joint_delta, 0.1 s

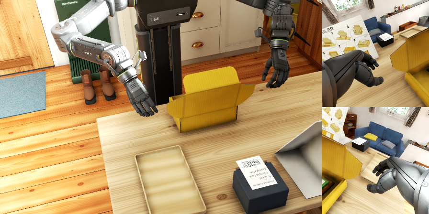R joints 78 53 -75 89 76 -51 44, 632 -212 155, 0 40 -92, 100 1 1, 34, tips 13 16 105, 18 63 106, 3 62 106, -11 62 103, -23 64 91. L joints 68 48 -60 87 72 -58 39, 638 200 157, -1 -41 -91, -100 4 -1, 31, tips 12 -17 104, 18 -60 105, 3 -61 105, -11 -61 102, -23 -62 92. Torso joints 671. Base. Camera 1565 -389 896, -77 17 -62, 27 96 -7

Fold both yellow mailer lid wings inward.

R511459494481455475580493t500506499i500495499m500498499r500499500l500499500 L517455487479447478578499t500500500i500500500l500500500 B500500500
